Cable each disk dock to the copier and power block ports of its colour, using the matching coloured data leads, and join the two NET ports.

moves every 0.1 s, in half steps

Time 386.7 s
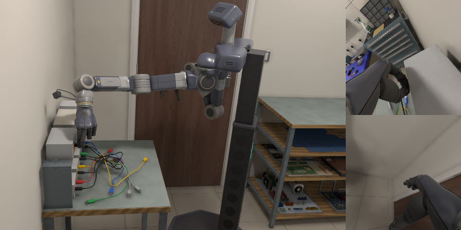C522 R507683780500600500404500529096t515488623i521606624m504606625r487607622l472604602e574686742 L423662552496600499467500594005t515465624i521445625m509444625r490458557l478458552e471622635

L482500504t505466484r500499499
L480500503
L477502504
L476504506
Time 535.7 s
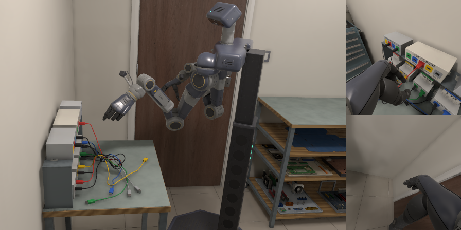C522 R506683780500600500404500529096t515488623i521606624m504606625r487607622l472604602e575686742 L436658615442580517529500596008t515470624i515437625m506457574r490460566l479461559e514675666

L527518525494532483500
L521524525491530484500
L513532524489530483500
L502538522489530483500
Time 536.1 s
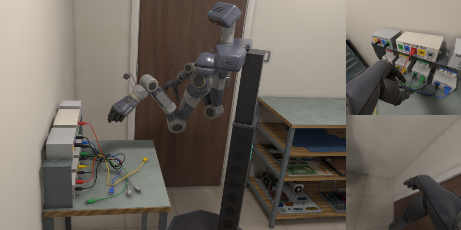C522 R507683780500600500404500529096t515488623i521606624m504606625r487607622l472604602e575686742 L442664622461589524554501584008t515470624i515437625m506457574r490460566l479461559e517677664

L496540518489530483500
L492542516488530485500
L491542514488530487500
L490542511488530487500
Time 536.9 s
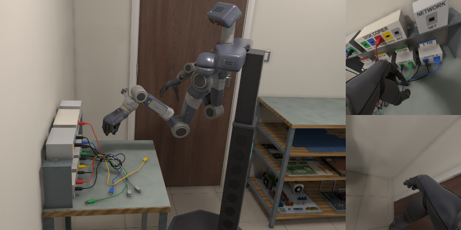C522 R506683780500600500404500529096t515488623i521606624m504606625r487607622l472604602e575686742 L438683627491598515586500550008t515470624i515437625m506457574r490460566l479461559e521680658

L490538498482530491500
L490534498483530494500
L490530498482530496500
L492528499482530496500
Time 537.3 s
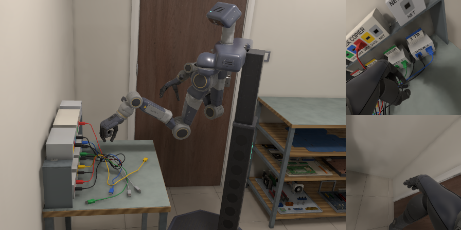C522 R506683780500600500404500529096t515488623i521606624m504606625r487607622l472604602e575686742 L436692627499600502596500529008t515470624i515437625m506457574r490460566l479461559e523681655

L494524498482528496500
L496520499482526498500
L496514499489518500500
L499512497
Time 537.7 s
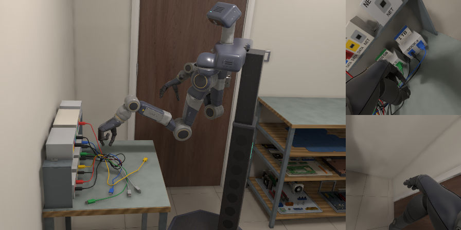C522 R506683780500600500404500529096t515488623i521606624m504606625r487607622l472604602e575686742 L434696626501600490599500510008t515470624i515437625m506457574r490460566l479461559e524682653

L501506498500500500500
hold
hold
hold
L504508501488502504500
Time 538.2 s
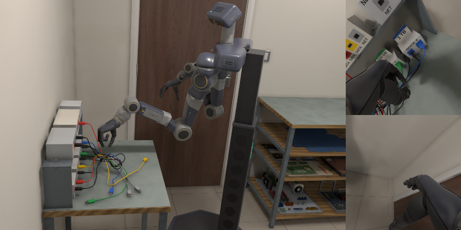C522 R506683780500600500404500529096t515488623i521606624m504606625r487607622l472604602e575686742 L434697626501600490600500510008t515470624i515437625m506457574r490460566l479461559e524682653

L506516502475504510500
L507518505472504513500
L507518505472504511500
L507520505471506510500
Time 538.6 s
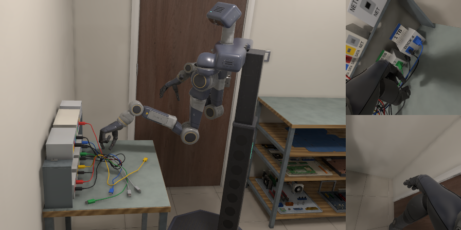C522 R507683780500600500404500529096t515488623i521606624m504606625r487607622l472604602e575686742 L435701626492595471599510506008t515470624i515437625m506457574r490460566l479461559e535685649

L505520504471506510500
L505520504472504511500
L507520505472504511500
L508520503472506511500
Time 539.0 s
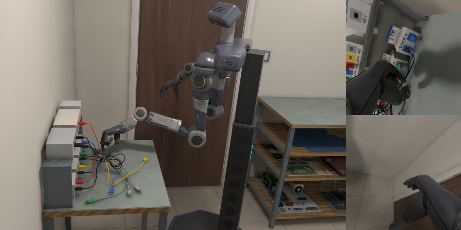C522 R506683780500600500404500529096t515488623i521606624m504606625r487607622l472604602e574686742 L435706626483585451598518499008t515470624i515437625m506457574r490460566l479461559e545686644

L506520502472506511500
L502518501477504511500
L499516497483504506500
L494512493490502503500
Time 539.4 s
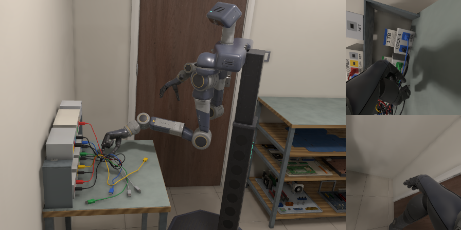C522 R507683780500600500404500529096t515488623i521606624m504606625r487607622l472604602e574686742 L435709626476575438597524492008t515470624i515437625m506457574r490460566l479461559e549686640

L493508491
L492504488
L492502488
L492502488
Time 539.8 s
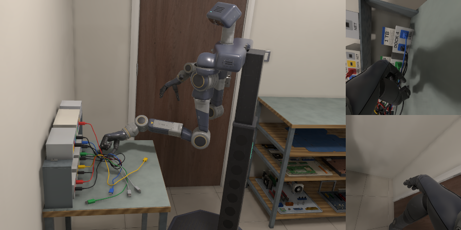C522 R506683780500600500404500529096t515488623i521606624m504606625r487607622l472604602e574686742 L433711623475573436596525491008t515470624i515437625m506457574r490460566l479461559e548686641

L493502489
L493502489
L496502488
L499500487
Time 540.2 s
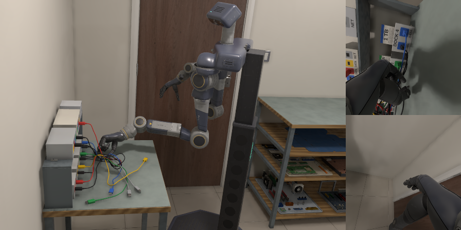C522 R506683780500600500404500529096t515488623i521606624m504606625r487607622l472604602e575686742 L431712621475573436597525491008t515470624i515437625m506457574r490460566l479461559e547686642

L500500487
L500498487
L500498487
L502498488
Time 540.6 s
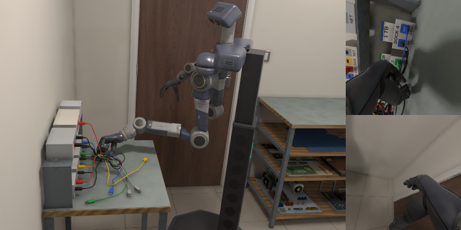C522 R506683780500600500404500529096t515488623i521606624m504606625r487607622l472604602e575686742 L431712618475573436596525491008t515470624i515437625m506457574r490460566l479461559e546686642

L503500491
L503498491
L503498492
hold
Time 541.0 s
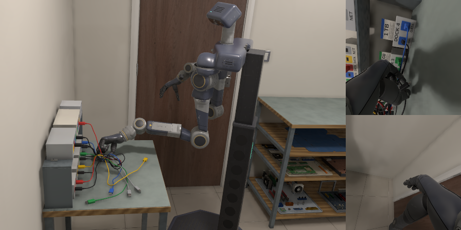C522 R506683780500600500404500529096t515488623i521606624m504606625r487607622l472604602e575686742 L431711616475573436597525491008t515470624i515437625m506457574r490460566l479461559e547686642

hold
hold
Lt500496500i500504500
hold
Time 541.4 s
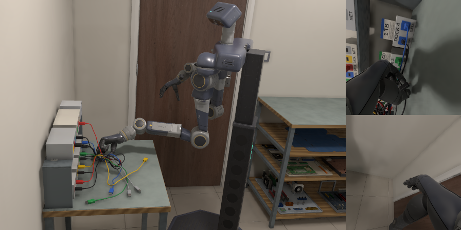C522 R506683780500600500404500529096t515488623i521606624m504606625r487607622l472604602e575686742 L431712616475573436596525491006t515468624i515438625m506457574r490460566l479461559e547686642

Li500504500
Lt500496500i500499500
L501500498i500499500
Lt500497500
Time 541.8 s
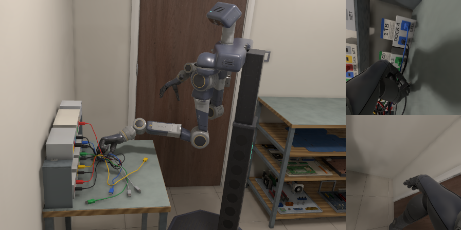C522 R506683780500600500404500529096t515488623i521606624m504606625r487607622l472604602e575686742 L431712616475573436596525491002t515464624i515438626m506457575r490460566l479461559e547686642

Lt500496500
Lt500501500i500501500
Lt501492497i502510497m500500498r500500499
Lt502484494i503519494m500500497r500500497l500500497
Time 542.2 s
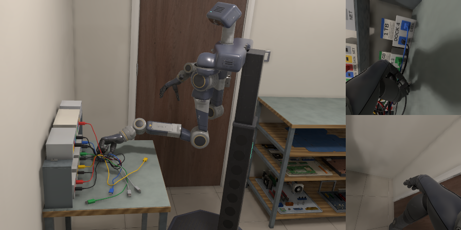C522 R506683780500600500404500529096t515488623i521606624m504606625r487607622l472604602e574686742 L431712616475573436596525491000t515463624i516440625m506456574r490460565l479461559e547686642

Lt503478491i504523491m500500497l501500497
Lm500500497r500500497
Lm500500497r500500497l501499498
Lm500500497l501500498
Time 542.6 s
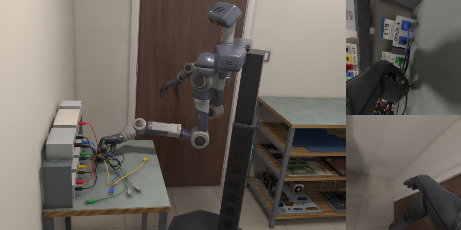C522 R507683780500600500404500529096t515488623i521606624m504606625r487607622l472604602e574686742 L431711616475573436596525491000t514461623i520441626m506456570r490460562l479460555e547686642

Lt503480492m500500497r500500497l500500498
Lm500500497r500500497l500500498
hold
Li500522490m500500497r500499497l500499498
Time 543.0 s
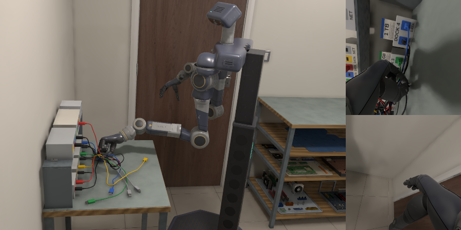C522 R506683780500600500404500529096t515488623i521606624m504606625r487607622l472604602e574686742 L431711616475573436596525491000t514461623i520441626m506456567r490460559l479460553e547686642

L512496509501502498500
L520490520502504494500
L525486526505506491500m500499498r500499499l500499499
L525488526505508491500
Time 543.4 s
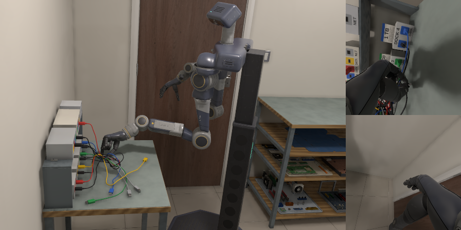C522 R506683780500600500404500529096t515488623i521606624m504606625r487607622l472604602e574686742 L435710621477576439597520488000t513461623i520441625m506456564r490459557l478459552e549686640

L525490524505508491500
L527492525505506491500r499499499
L526492527505506491500
L526492527505506491500
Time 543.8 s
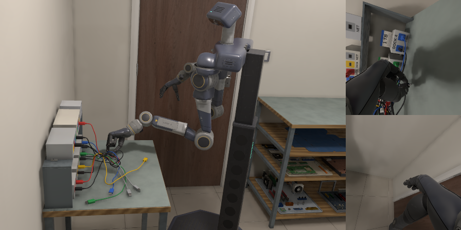C522 R506683780500600500404500529096t515488623i521606624m504606625r487607622l472604602e574686742 L441708626479580443598515484000t513461623i520441625m506455563r490458556l478458551e552686638

L527492525503506491500
L527492525505506491500
L518494520504504495500
hold
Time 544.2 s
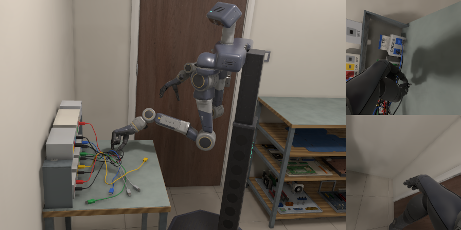C522 R506683780500600500404500529096t515488623i521606624m504606625r487607622l472604602e574686742 L445707630481582446598510481000t512461623i520441625m506455563r490458556l478458551e554686636

hold
hold
L529476490503506497500
L556454476507512494500
L563446468507514494500e540490468
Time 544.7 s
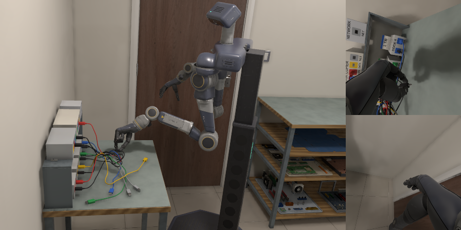C522 R506683780500600500404500529096t515488623i521606624m504606625r487607622l472604602e574686742 L451702628480584449597509477000t512461623i520441625m506455563r490458556l478458551e558685633

L559444462507512494500e532492476
L551444459507512492500
L546446455507512492500
L541448453507514492500t508480492r500499500
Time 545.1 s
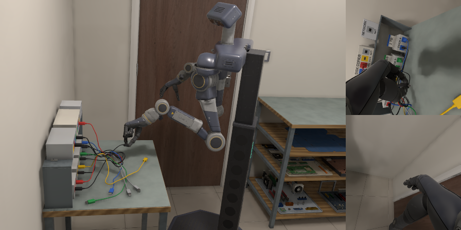C522 R506683780500600500404500529096t515488623i521606624m504606625r487607622l472604602e574686742 L463690619480587456594505468000t510460623i520442625m506455563r490458556l478458551e563684631

L537446452507514492500
L534446453507512492500
L534450453507512492500
L532452454507514492500e338490564
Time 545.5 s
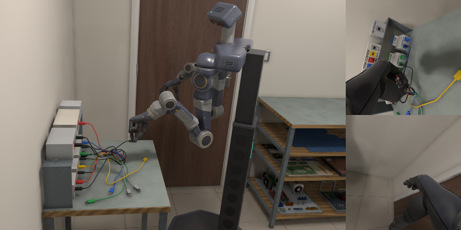C522 R506683780500600500404500529096t515488623i521606624m504606625r487607622l472604602e574686742 L469680610481591462591502460000t510460623i520442625m506455563r490457556l478458551e544686646

L528454459507514494500t511481492e342474523
L520466469503510497500e404482484
L515482482501504496500e473496464
L513486488501502496500e508504456
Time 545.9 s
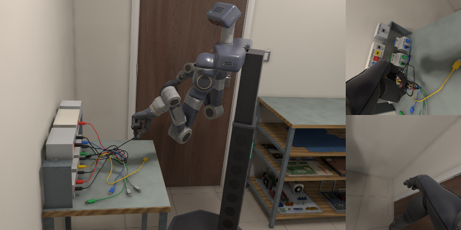C522 R506683780500600500404500529096t515488623i521606624m504606625r487607622l472604602e574686742 L474672602481593468587501452000t509459622i520442625m506455563r490457556l478458551e523683645

L509484488501502498500e522506446
L509488493501502498500t513481493e531508443
L510494495503502499500e535506447
L508492495504504500500e531502450
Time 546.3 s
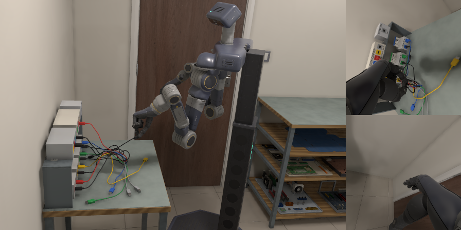C522 R506683780500600500404500529096t515488623i521606624m504606625r487607622l472604602e574686742 L475670600482593469586500450000t509459623i521442625m506455563r490457556l478458551e528684632

L508490495t514481492e531498452
L510494497503502499500e523498468
Le510500489
hold
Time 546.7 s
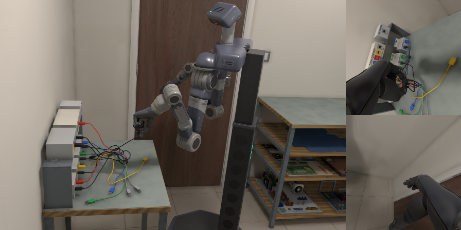C522 R506683780500600500404500529096t515488623i521606624m504606625r487607622l472604602e574686742 L476669599482594471585500448000t509459623i521442625m506455563r490457556l478458551e533684625

hold
Lt514480492
hold
Lt515480491
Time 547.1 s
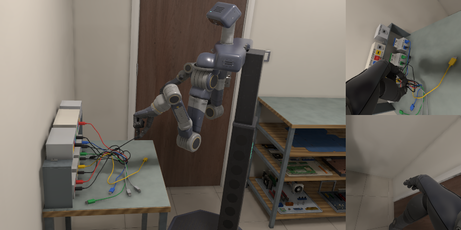C522 R506683780500600500404500529096t515488623i521606624m504606625r487607622l472604602e575686742 L476669599482594471585500448000t510459623i521442625m506455563r490457556l478458551e533684625

hold
hold
hold
hold
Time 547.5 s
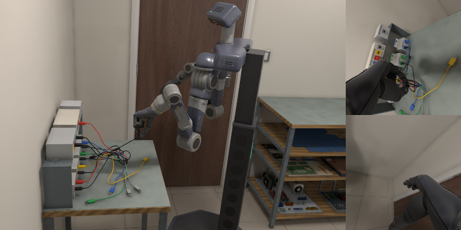C522 R506683780500600500404500529096t515488623i521606624m504606625r487607622l472604602e575686742 L476669599482594471585500448000t513461624i521441625m506455563r490457556l478458551e533684625

hold
L501498503500498500500
hold
L503498503
